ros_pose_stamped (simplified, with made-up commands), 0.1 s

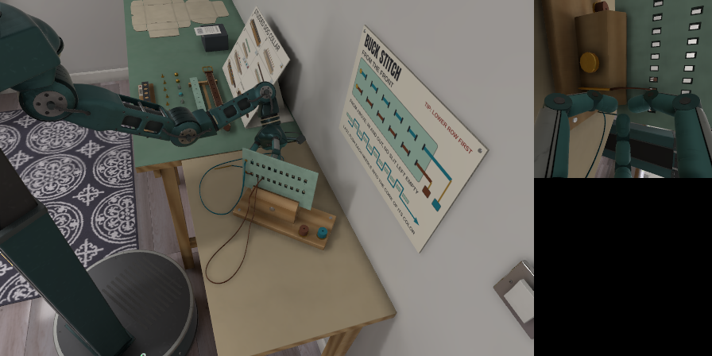R 415 -347 108, -83 -43 -34, -52 39 76, 16, tips 0 -16 137, 14 8 136, -15 8 137. Base. Camera -194 -753 889, 56 37 -74, 59 -81 4
pose: {position: {x: 0.4151, y: -0.3470, z: 0.1079}, orientation: {x: 0.537, y: -0.619, z: -0.133, w: 0.557}}
gripper: {position: 0.0163}
thumb: {thumb_x: 0.0000, thumb_y: -0.0165, thumb_z: 0.1365}
index: {index_x: 0.0138, index_y: 0.0080, index_z: 0.1365}
middle: {middle_x: -0.0146, middle_y: 0.0085, middle_z: 0.1369}
base: {forward: 0.0000, left: 0.0000, turn_left: 0.000}

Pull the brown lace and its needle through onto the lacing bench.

pose: {position: {x: 0.4024, y: -0.3658, z: 0.1069}, orientation: {x: 0.535, y: -0.617, z: -0.126, w: 0.563}}
gripper: {position: 0.0161}
thumb: {thumb_x: 0.0000, thumb_y: -0.0158, thumb_z: 0.1370}
index: {index_x: 0.0139, index_y: 0.0081, index_z: 0.1367}
middle: {middle_x: -0.0150, middle_y: 0.0089, middle_z: 0.1373}
